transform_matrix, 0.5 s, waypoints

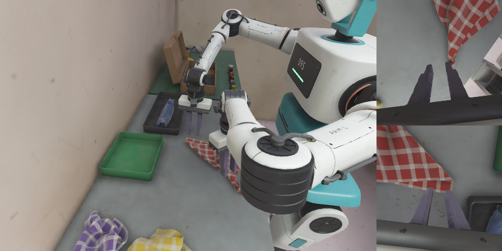R 447 -127 50, -1 0 -100, 99 -16 -1, 28. L 309 123 96, -10 1 -100, -80 -60 7, 28. Base. Camera 409 623 624, 7 -81 -58, -99 -11 4
right matrix: 0.159 0.987 -0.011 0.447 0.987 -0.159 0.002 -0.127 0.000 -0.011 -1.000 0.050; gripper: 0.028
left matrix: 0.594 -0.799 -0.096 0.309 -0.802 -0.597 0.006 0.123 -0.062 0.073 -0.995 0.096; gripper: 0.028
base: 0.000 0.000 0.000

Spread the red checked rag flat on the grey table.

right matrix: 0.168 0.986 0.000 0.461 0.986 -0.168 -0.005 -0.127 -0.005 0.001 -1.000 0.048
left matrix: 0.921 -0.391 0.003 0.233 -0.391 -0.921 -0.003 -0.054 0.004 0.002 -1.000 0.049
